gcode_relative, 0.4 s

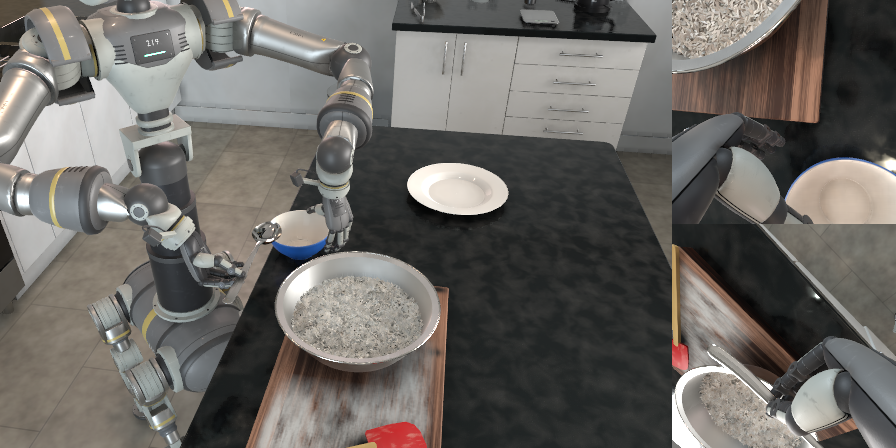R 631 -97 198, 72 68 -13, -5 -14 -99, 0, tips 14 34 104, 19 43 105, 5 42 104, -9 41 102, -23 40 92. L 497 168 112, -64 0 -77, -77 0 64, 81, tips 13 8 104, 18 -87 105, 3 -89 105, -11 -89 102, -23 -85 87. Camera 1394 -444 879, -66 49 -57, 59 81 0

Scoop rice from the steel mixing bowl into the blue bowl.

T1 G91 G1 X42.3 Y-12.9 Z30.6 A-7.0 B-5.3 C-8.2 S0.0
T2 G91 G1 X-7.8 Y-0.2 Z-31.0 A0.0 B0.0 C0.0 S51.2
T2 M100 (thumb) 0.1 -12.3 -0.2
T2 M100 (index) -0.1 13.2 0.2
T2 M100 (middle) 0.1 13.9 0.0
T2 M100 (ring) 0.1 14.2 0.0
T2 M100 (little) 0.4 12.3 3.4
